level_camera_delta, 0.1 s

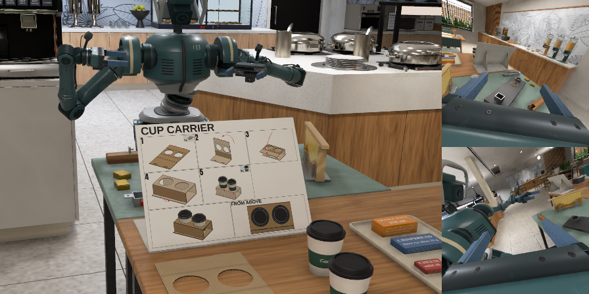R -356 244 2032, 97 7 24, 22 17 -96, 110. L 89 284 1987, -35 7 -93, -94 -1 35, 110. Base. Camera 572, 1 27 96, 100 -3 0

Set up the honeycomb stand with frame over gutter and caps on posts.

R500500499500500500500 L500500499 B547472524
